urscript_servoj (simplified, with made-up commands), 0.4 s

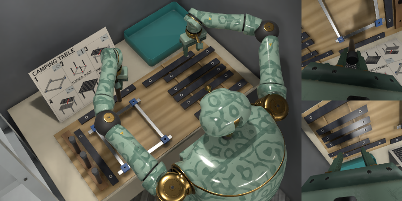R joints 119 45 -108 89 -109 107 -163, 530 -275 248, -1 0 -100, 18 98 0, 55. L joints 108 11 -102 56 -110 107 152, 604 98 223, 0 1 -100, 61 79 1, 25. Torso joints 324. Base. Camera -181 475 1557, 41 -29 -86, -62 -79 -3
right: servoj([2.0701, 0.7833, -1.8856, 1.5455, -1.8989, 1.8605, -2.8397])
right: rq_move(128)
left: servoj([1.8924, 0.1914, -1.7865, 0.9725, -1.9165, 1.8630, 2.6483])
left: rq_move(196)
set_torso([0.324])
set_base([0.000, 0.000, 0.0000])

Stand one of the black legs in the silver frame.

right: servoj([2.0702, 0.7823, -1.8851, 1.5462, -1.8988, 1.8606, -2.8381])
left: servoj([1.8764, 0.0199, -1.7682, 0.8445, -1.9165, 1.8737, 2.7403])
left: rq_move(219)
set_base([0.000, 0.000, -0.0004])
